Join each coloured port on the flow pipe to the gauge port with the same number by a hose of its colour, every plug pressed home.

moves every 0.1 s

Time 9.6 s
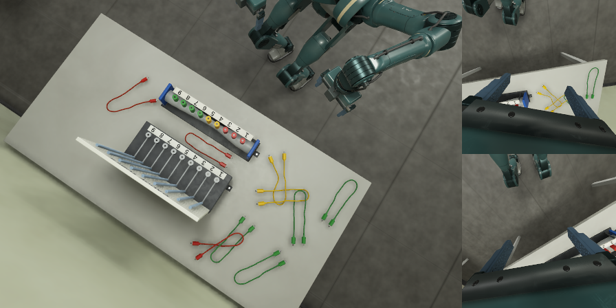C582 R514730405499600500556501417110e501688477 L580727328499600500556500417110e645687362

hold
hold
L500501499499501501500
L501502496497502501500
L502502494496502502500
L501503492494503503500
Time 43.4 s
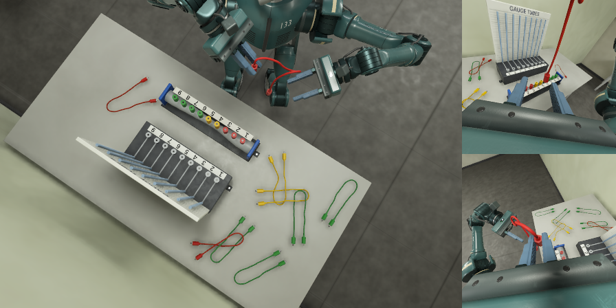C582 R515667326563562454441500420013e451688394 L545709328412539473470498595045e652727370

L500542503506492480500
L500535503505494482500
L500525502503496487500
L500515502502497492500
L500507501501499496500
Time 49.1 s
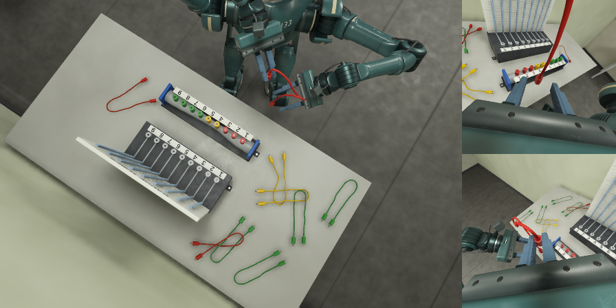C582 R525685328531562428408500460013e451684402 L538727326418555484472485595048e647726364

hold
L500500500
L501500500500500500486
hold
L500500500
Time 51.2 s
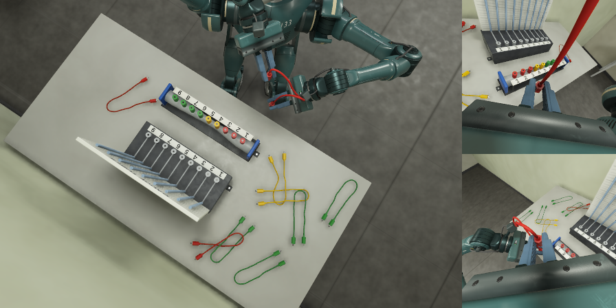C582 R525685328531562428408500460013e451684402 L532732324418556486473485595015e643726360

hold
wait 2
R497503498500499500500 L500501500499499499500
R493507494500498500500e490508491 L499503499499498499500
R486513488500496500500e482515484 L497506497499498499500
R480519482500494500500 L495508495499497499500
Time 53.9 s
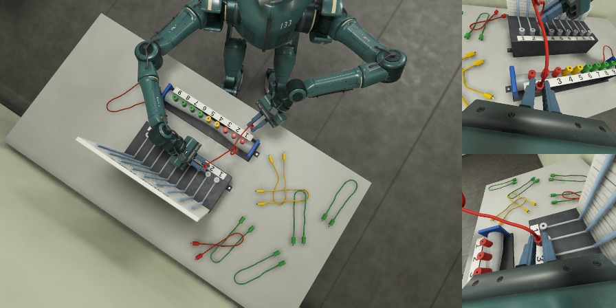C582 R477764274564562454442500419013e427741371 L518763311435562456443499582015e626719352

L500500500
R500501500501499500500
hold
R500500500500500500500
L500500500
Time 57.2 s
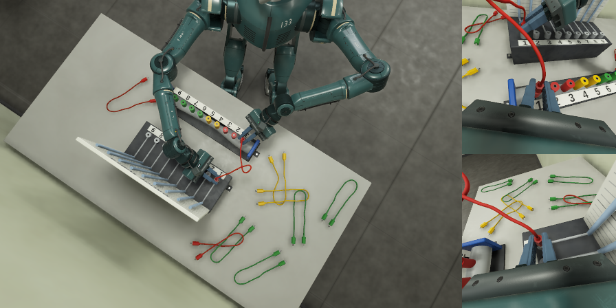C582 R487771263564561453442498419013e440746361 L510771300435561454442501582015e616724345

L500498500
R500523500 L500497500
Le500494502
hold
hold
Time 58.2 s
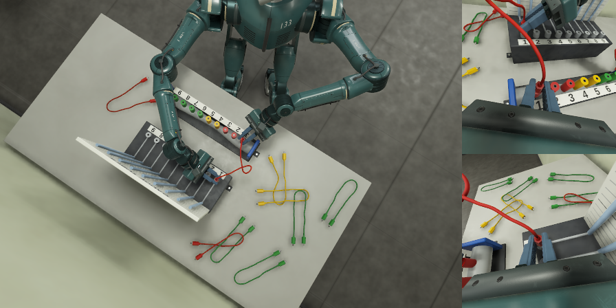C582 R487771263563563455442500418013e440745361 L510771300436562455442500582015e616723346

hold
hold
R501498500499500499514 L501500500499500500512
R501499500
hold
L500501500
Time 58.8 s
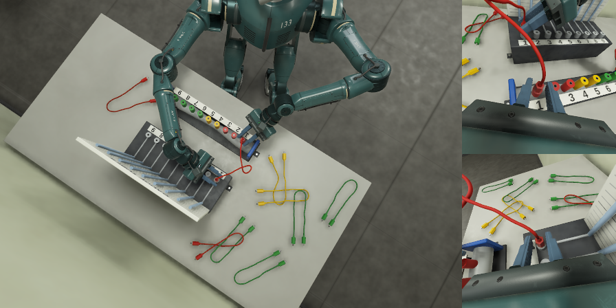C582 R488771263564562454442500418027e440745361 L510770300436562454442501582027e616723346

R498501501 L501499501
R497498502 L502496502
R495493503 L504492503
R493489505 L507488505
R491482507 L511480508
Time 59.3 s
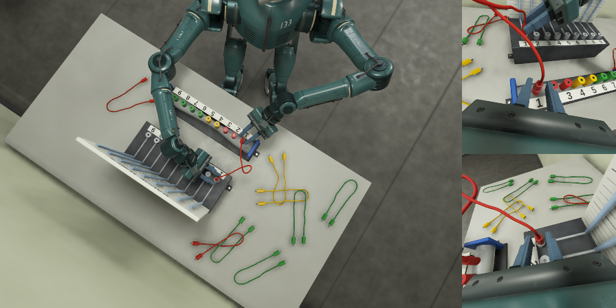C582 R486768264564562454442500418027e438743362 L512767302436562454442501582027e618721347

R489475508500499500507e494485506 L513471509500500500507
R487467509 L514462510
R486461510 L516457511e515484517
R487456513500501500500 L519453514
R490455518 L524451517501501500500
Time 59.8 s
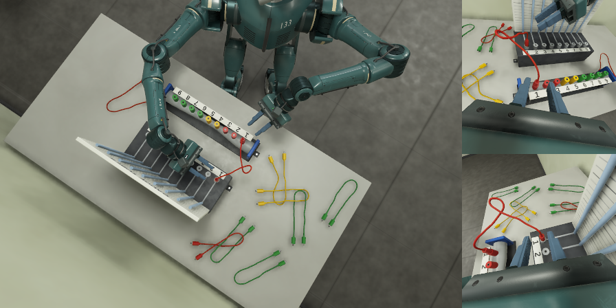C582 R479749270564562455442500418034e435734367 L520746308436562454442501582034e627714356

R495458525 L530454520501503500500
R502464532500501500500 L535459523500504500500
R508472541500502500500 L540466527500505500500
R514479548500502500500 L542471528500506500500
R518483551501502500500e476489534 L537477525500505500500
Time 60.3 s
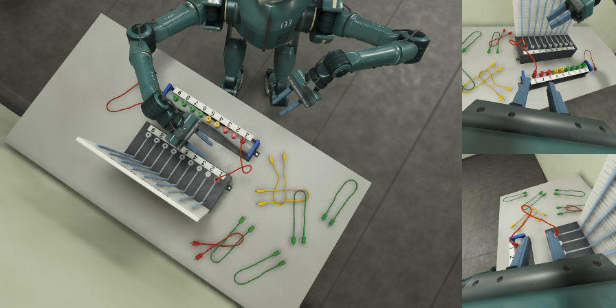C582 R481731289562562452440499420034e423726380 L540725321432561460449500586034e644716368

R520484553501503499500e479490534 L530482520500504500500
R520485554500503499500e482493532 L520488514500503500500
R519486553500502500500e486493529 L512493508501502500500
R519486552500502500500e490492526 L506497503
R519487550501502500500e493492523
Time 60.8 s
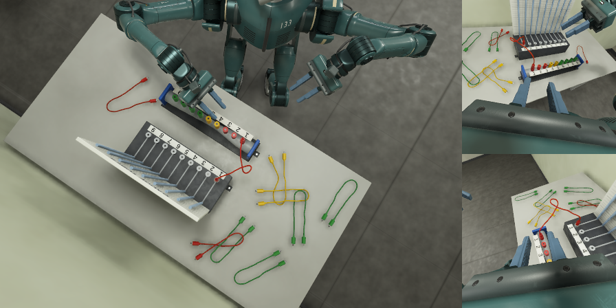C582 R492723318560561448435499424034e415721397 L551719328430561463453500589034e651719374

R516489542
R513491533501501500500
R509493523500501499500
R505496514
R502499506
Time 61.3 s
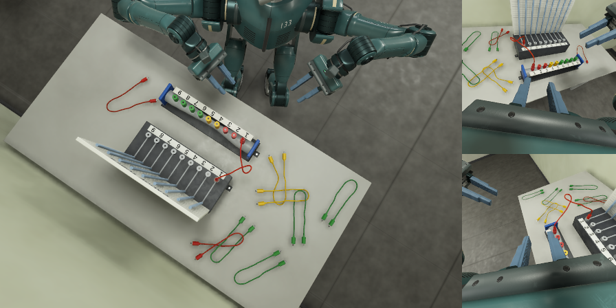C582 R498719334559561447433500426034e413719404 L551719328430561463453500588034e651720374

hold
hold
R500500500
B500499499
B501496494
B503491484
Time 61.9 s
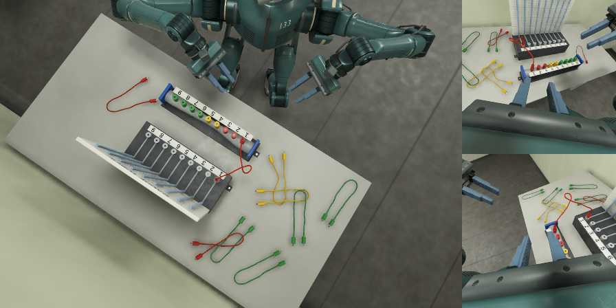C582 R496719335558561446432500427034e412719405 L548719328430561464454500589034e650720373

B504484473
B505478463
B506473454
B508469447
B508467444
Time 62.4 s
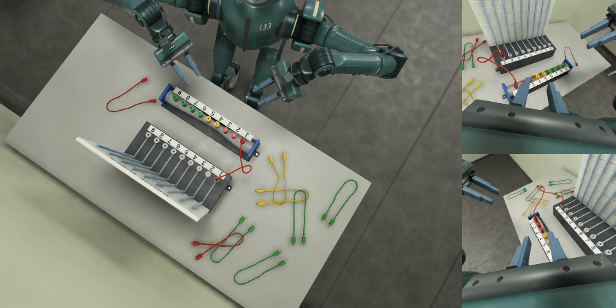C582 R466719342548561438421500439034e396719423 L516719326425561476470500595034e626720355

B508466442
B507466442
B507467444
R500500500 B507471450
B506475456
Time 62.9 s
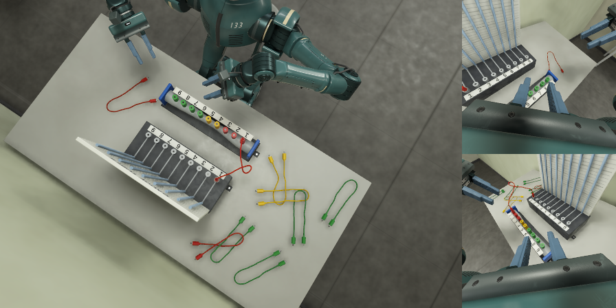C582 R430719358535561429410500456034e379719452 L476719332422562492490500600034e589720337

B505481466
B504486476
B502492487
hold
hold
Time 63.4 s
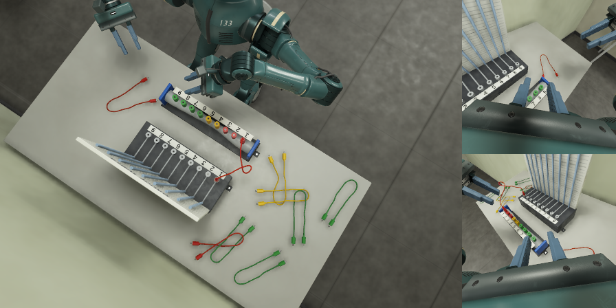C582 R421719364530561427408500462034e374719464 L465719336421562497496500600034e575720333

hold
hold
hold
hold
R498503500502502501500
R496507500504504501500
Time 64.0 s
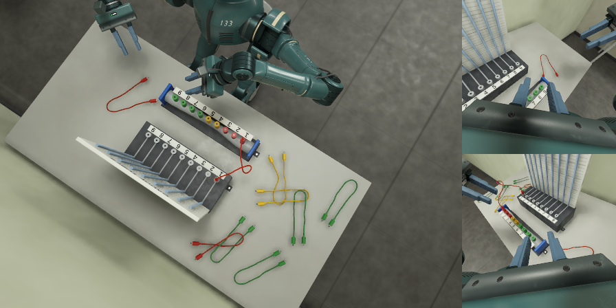C582 R420720364528563428407500464034e374719463 L465719335421561497496500600034e575720333

R494513500507508502500
R491519501511511503500
R487525501516515503500
R484529502519518504500
R484532503520520503500
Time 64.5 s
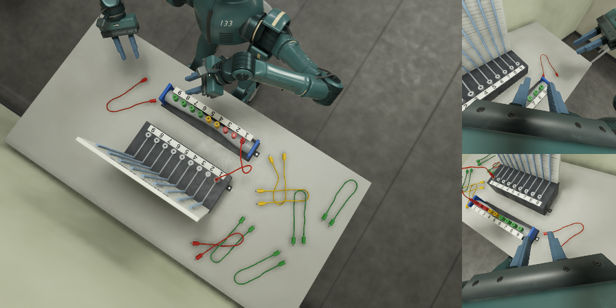C582 R414732365507582443401501490034e377714459 L465719335421561497496500600034e575720333

R483534503521521501500
R483533503521521500500e509486480
R485533504522521498500e509488479
R486532505521521496500
R487532505521521494500
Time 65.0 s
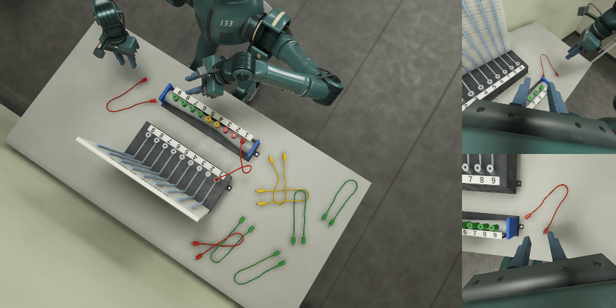C582 R405750367495598480405502531034e381708448 L465719335421561497496500600034e575720333

R488531504520521493500
R489531504519520492500
R489531504519521490500
R490530503518521488500
R492529503516520487500
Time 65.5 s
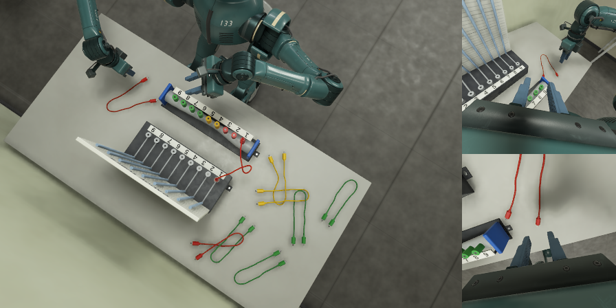C582 R400767369513598514424501565034e380713436 L465719335421561497496500600034e575720333

R494529503514519487500
R497531502512517488500e495517489
R500531502510514490500
R502529502507510492500
R503525502504507494500
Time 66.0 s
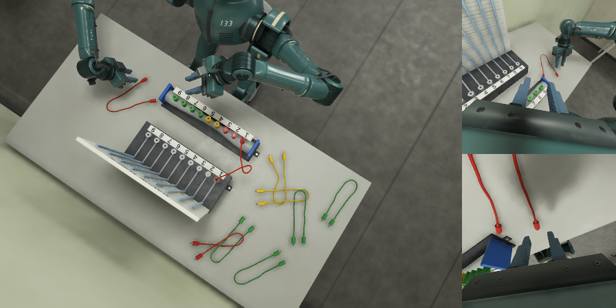C582 R399783370538589525444500583034e377723431 L465719335421561497496500600034e575720333

R503519502
R502513501500501499500
R501506500
hold
R500500500
hold
R500501500
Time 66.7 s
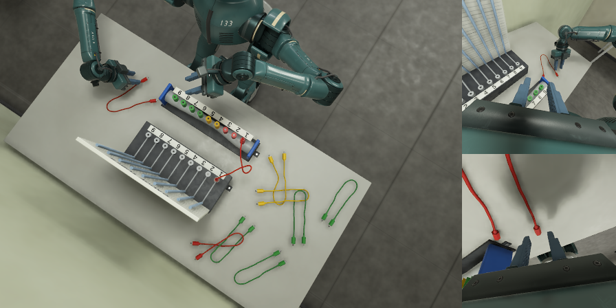C582 R400788371540588525446500584034e376726431 L465719335421561497496500600034e575720333

R502504501
R505508502501501500500
R508514503
R510518503
R509517504
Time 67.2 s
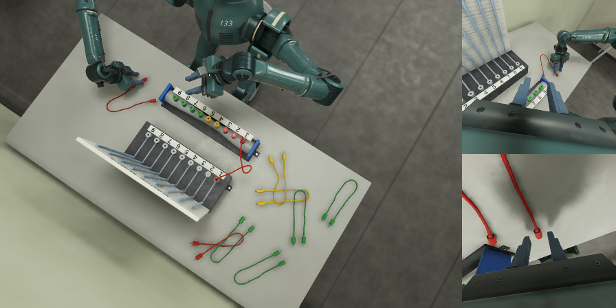C582 R403793372540588526447500585034e375728430 L465719335421561497496500600034e575720333

R507513504
R505510503
R503507502
hold
hold
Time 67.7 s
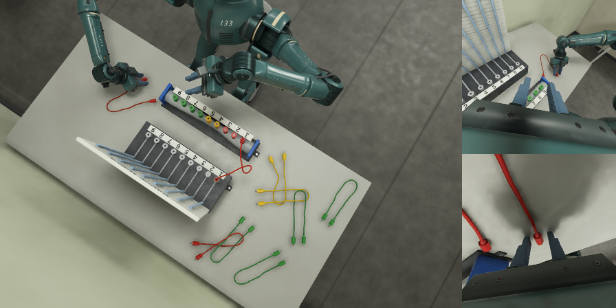C582 R405798373540588525447500585034e374730431 L465719335421561497496500600034e575720333

R501502500500501499466
hold
R501502500
R502502499500500500500
hold
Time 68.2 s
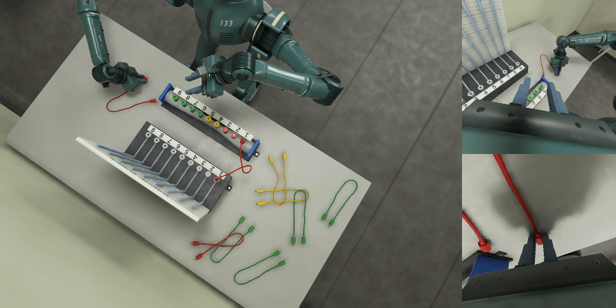C582 R405798373540588526447499585015e374730431 L465719336421561497496500600034e575720333

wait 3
R501499500
R501495500
R500489499499498501500
R500483499498496503500
R501477498496495505500
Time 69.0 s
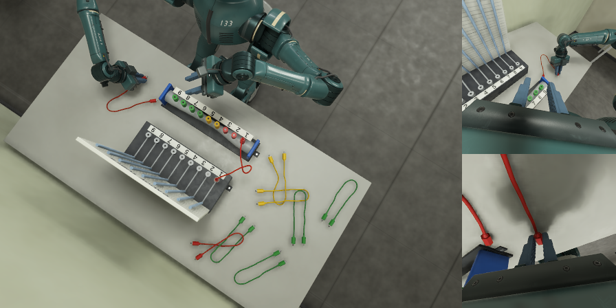C582 R405793373538589525445500583015e375727431 L465719335421561497496500600034e575720333

R502471498495493506500e506480505
R502466497493491507500e508477505
R503460495491489508500
R503453494489487510500
R504448493488486511500
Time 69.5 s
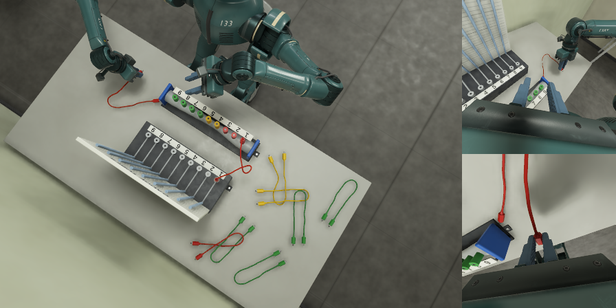C582 R407773371520597516431502572015e379716435 L465719335421561497496500600034e575720333

R505444492486484512500
R506442491483482512500e514473512
R507442490482482512500e514476514
R508441489481482511500e512480514
R509441488481482509500e510484513
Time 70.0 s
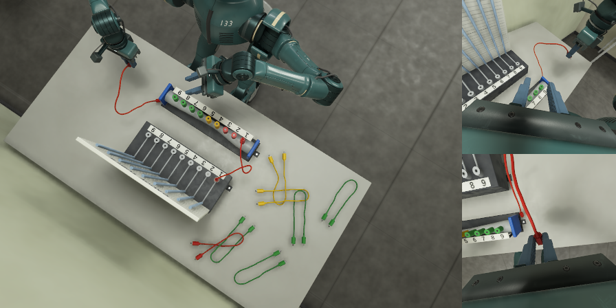C582 R410742366497599488411502545015e386703441 L465719335421561497496500600034e575720333

R510441488480481507500e508487513
R512442488480482506500
R513441488479482505500
R514441488479482503500
R515440488478482501500
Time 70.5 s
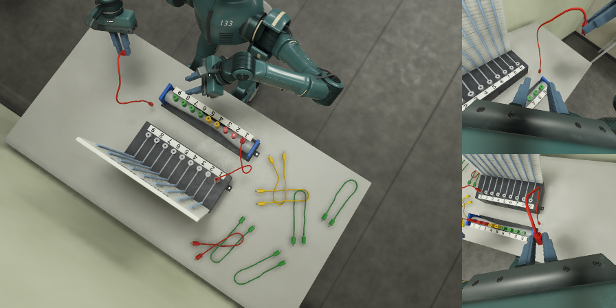C582 R417709359497586450401503510015e390697446 L465719335421561497496500600034e575720333

R516442488479483500500e503496503
R516443488479483499500e504496500
R516446489480484498500
R514453491483485498500
R512460492486487498500
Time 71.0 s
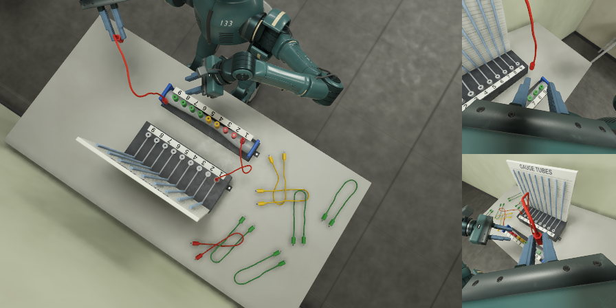C582 R425679354518563424403501478015e392696445 L465719335421561497496500600034e575720333

R511465494488490497500
R509471495490492497500
R507478496492493498500
R504485497494495498500
R503491499
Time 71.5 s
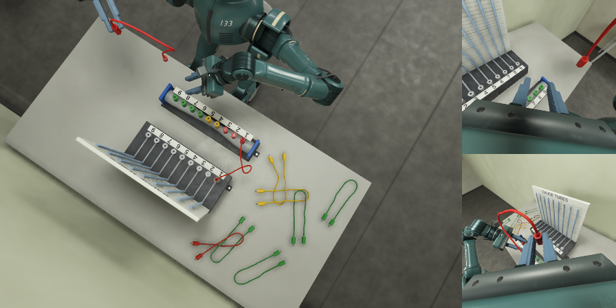C582 R430665351532548419407500463015e393696441 L465719335421561497496500600034e575720333

R502496500499499499500
R501499500
hold
hold
hold
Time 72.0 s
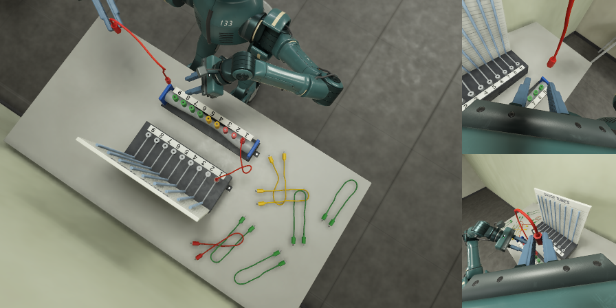C582 R430664351534547418407500462015e393696440 L465719335421561497496500600034e575720333

hold
hold
hold
hold
hold
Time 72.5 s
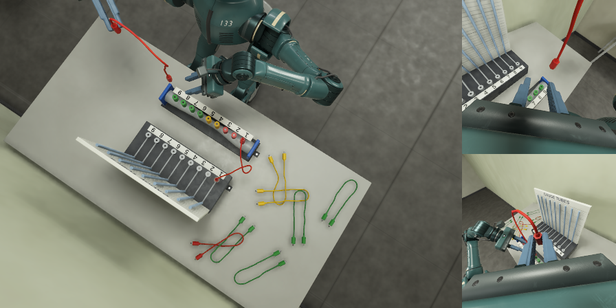C582 R430664351533547418407500462015e393696440 L465719335421561497496500600034e575720333

hold
hold
hold
hold
hold
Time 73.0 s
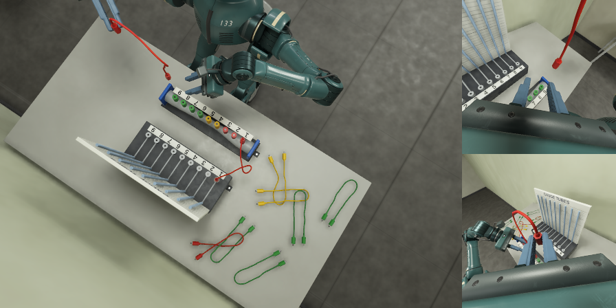C582 R430664351533547418407500462015e393696440 L465719335421561497496500600034e575720333

hold
hold
B500500502
B499500510
B498500522
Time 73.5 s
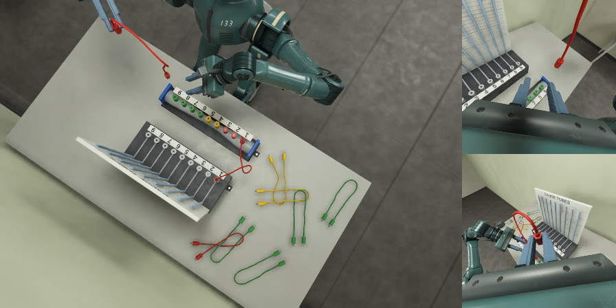C582 R431664350534547419408500461015e393696439 L466719335421562496495500600034e577720334

B496500536
B495499549
B494499559
R500500500499500500500 B494499567
B494499570
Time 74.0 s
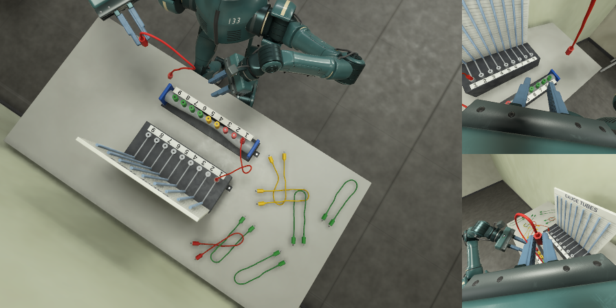C582 R450664341549547427417500444015e395696421 L488719333423561481476500597034e596720353

B493499572
B493499572
B494499569
B495499560
B495499550
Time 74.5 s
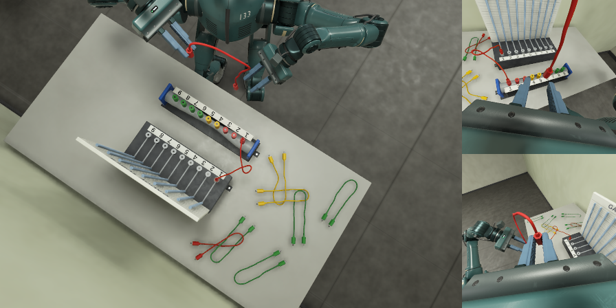C582 R478664335567547442434500425015e404696398 L516719337431561462452500587034e615720385

B496500539
B497500526
B499500512
hold
hold
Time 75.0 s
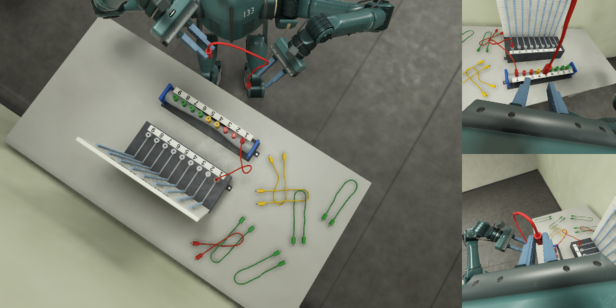C582 R487664335571547448441500419015e408696391 L525719340434561456444500583034e620720396

hold
hold
hold
hold
hold
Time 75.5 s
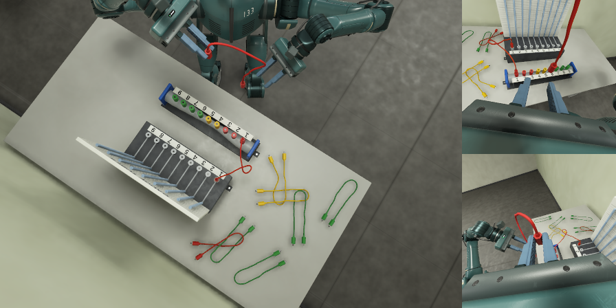C582 R487664335571547448441500419015e408696391 L525719340434561456444500583034e620720395

hold
hold
hold
hold
hold
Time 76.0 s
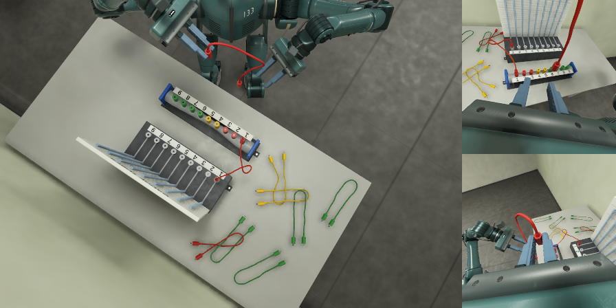C582 R487664335571547448441500419015e408696391 L525719340434561456444500583034e620720396

hold
hold
hold
hold
hold
